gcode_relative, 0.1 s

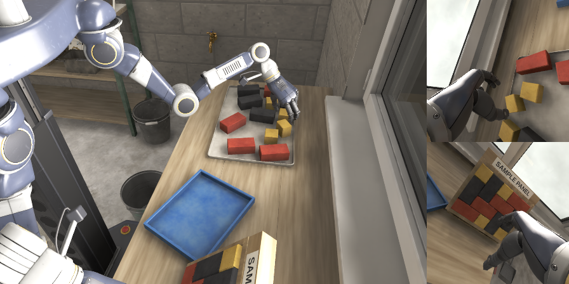R 340 -357 176, 0 0 -100, 100 0 0, 96, tips 15 -12 123, 21 106 124, 4 106 125, -13 107 122, -28 104 102. L 605 408 116, 18 19 -97, -74 67 -1, 63, tips 15 -8 125, 23 -86 125, 6 -86 126, -10 -41 66, -22 -39 59. Base. Camera 572 -522 775, -19 73 -66, 98 21 -4

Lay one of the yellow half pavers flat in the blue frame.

T2 G91 G1 X1.8 Y4.9 Z-3.1 A1.1 B-0.7 C-3.5 S62.8
